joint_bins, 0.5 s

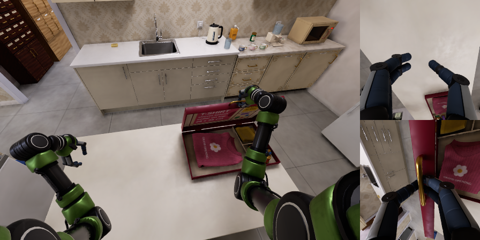R joints 25 22 113 30 -67 159, 671 -397 405, 55 3 -83, -83 -5 -55, 0, tips 0 -5 143, 12 2 146, -12 2 145. L joints 37 13 119 33 -104 142, 473 441 290, 0 0 -100, 95 -30 0, 35, tips 0 27 145, 12 -26 147, -12 -26 147. Torso joints 726. Base. Head -6 49. Camera 115 -10 929, 65 -6 -75, -10 -100 0

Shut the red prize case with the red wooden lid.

143 97 153 148 134 114 0 128 128 128 128 128 128 128 128 128 128 128 128 128 128 128 73 128 128 128 128 128 128 128 128 128 128 128 128 128 128 128
